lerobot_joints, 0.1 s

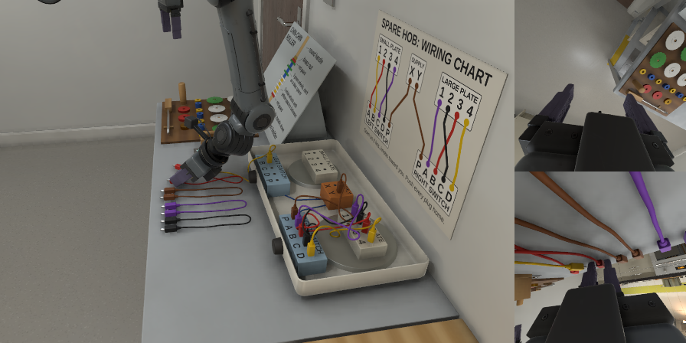R joints 6 66 -82 80 -43 23 141, -1 -365 20, -44 58 -69, -79 -61 1, 17. L joints -38 7 -6 140 9 -101 0, 214 238 215, 0 0 -100, 0 -100 0, 94. Torso joints 786. Base. Camera -260 -1206 589, 42 73 -54, 87 -49 1
{"right_j1.pos": 5.7, "right_j2.pos": 65.9, "right_j3.pos": -81.6, "right_j4.pos": 80.5, "right_j5.pos": -42.6, "right_j6.pos": 22.6, "right_j7.pos": 140.7, "right_grip.pos": 18, "left_j1.pos": -37.9, "left_j2.pos": 7.2, "left_j3.pos": -6.2, "left_j4.pos": 139.7, "left_j5.pos": 9.3, "left_j6.pos": -101.4, "left_j7.pos": 0.1, "left_grip.pos": 100, "t1.pos": 785.9, "forward.pos": 0.0, "left.pos": 0.0, "turn_left.pos": 0.0}

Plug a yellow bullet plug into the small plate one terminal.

{"right_j1.pos": 6.5, "right_j2.pos": 66.4, "right_j3.pos": -81.8, "right_j4.pos": 81.6, "right_j5.pos": -43.7, "right_j6.pos": 21.5, "right_j7.pos": 140.1, "right_grip.pos": 18, "left_j1.pos": -37.8, "left_j2.pos": 7.2, "left_j3.pos": -6.2, "left_j4.pos": 139.6, "left_j5.pos": 9.3, "left_j6.pos": -101.4, "left_j7.pos": 0.1, "left_grip.pos": 100, "t1.pos": 786.0, "forward.pos": -0.1, "left.pos": -0.1, "turn_left.pos": 0.0}
